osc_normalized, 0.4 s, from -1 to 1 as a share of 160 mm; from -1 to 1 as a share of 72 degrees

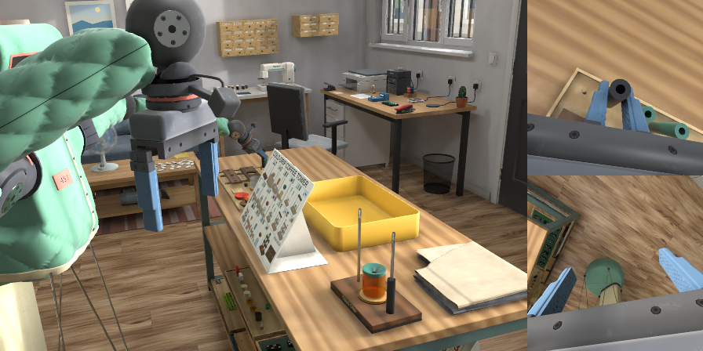R 587 -651 521, 0 0 -100, -43 -90 0, 110. L 639 1010 91, 57 38 -73, 55 -84 0, 18. Base. Camera 707 -1216 742, -3 95 -32, 100 2 -5

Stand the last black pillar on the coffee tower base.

[0.000, 0.000, 0.000, 0.000, 0.000, 0.000, -1.00, 0.026, -0.100, 0.358, 0.000, 0.000, 0.000, 1.00, 0.000, 0.000, 0.000]
